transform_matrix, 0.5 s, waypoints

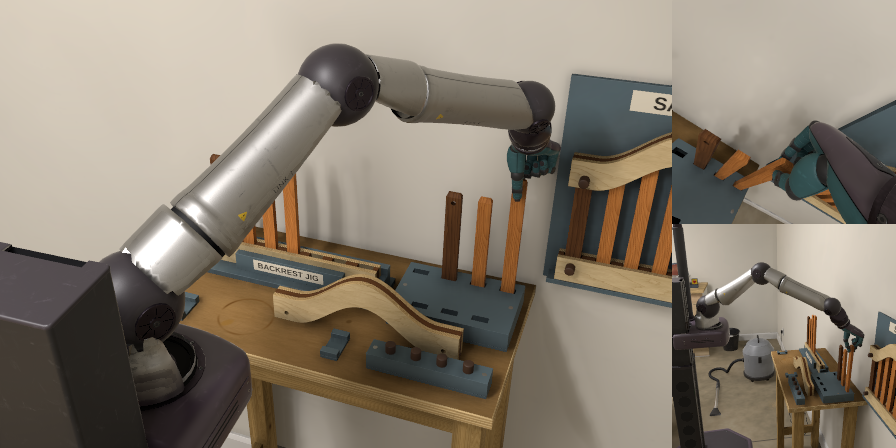R 693 -354 1052, 0 0 -100, 100 -5 0, 1, tips 15 33 124, 16 55 126, 6 44 69, -10 40 61, -21 39 55. Base. Camera -539 -475 1761, 79 29 -54, 34 -94 -2
matrix: 0.048 0.999 0.003 0.693 0.999 -0.048 0.004 -0.354 0.005 0.003 -1.000 1.052; gripper: 0.001; thumb: 0.015 0.033 0.124; index: 0.016 0.055 0.126; middle: 0.006 0.044 0.069; ring: -0.010 0.040 0.061; little: -0.021 0.039 0.055
base: 0.000 0.000 0.000

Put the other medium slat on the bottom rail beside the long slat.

matrix: 0.048 0.999 0.003 0.651 0.999 -0.048 0.003 -0.348 0.004 0.003 -1.000 1.122; gripper: 0.000; thumb: 0.017 0.047 0.120; index: 0.019 0.040 0.120; middle: 0.006 0.044 0.065; ring: -0.010 0.040 0.058; little: -0.021 0.040 0.052
